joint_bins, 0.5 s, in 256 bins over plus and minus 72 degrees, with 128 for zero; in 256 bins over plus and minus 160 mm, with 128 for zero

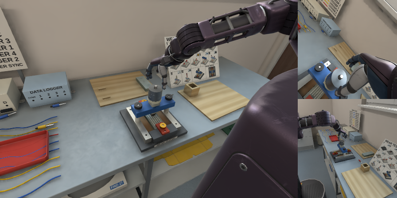R joints 113 45 -121 120 59 -55 76, 498 -111 222, 0 0 -100, 98 21 0, 69, tips 13 -1 104, 20 80 105, 5 81 105, -8 34 56, -18 33 50. Torso joints 714. Base. Camera 82 148 514, 69 -39 -61, -44 -90 7

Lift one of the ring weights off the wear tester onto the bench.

127 129 128 128 126 129 127 221 128 128 128 128 128 128 128 128 128 128 128 128 128 128 128 128 128 128 128
